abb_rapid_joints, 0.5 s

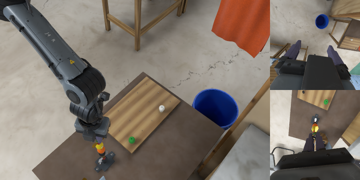R joints -54 105 28 87 -64 10 159, 403 -592 266, 0 0 -100, 86 51 0, 12. L joints 139 -9 129 78 74 52 -149, 541 374 592, 0 0 -100, 0 -100 0, 94. Torso joints 646. Base. Camera 711 -742 1040, -37 40 -84, 74 68 0
T_ROB_R: MoveAbsJ [-53.6,105.4,28.1,87.0,-63.9,10.3,159.2], vmax, fine, tool0;
T_ROB_R: g_MoveTo 12.1;
T_ROB_L: MoveAbsJ [138.7,-9.4,129.5,78.1,74.3,52.4,-148.7], vmax, fine, tool0;
T_ROB_L: g_MoveTo 94.0;
Set_torso [646.1];
Set_base [0.0,0.0,0.0];

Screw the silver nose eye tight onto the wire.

T_ROB_R: MoveAbsJ [-53.7,105.2,28.5,87.0,-64.2,10.1,164.3], vmax, fine, tool0;
T_ROB_R: g_MoveTo 26.1;
Set_base [0.1,-0.1,0.0];
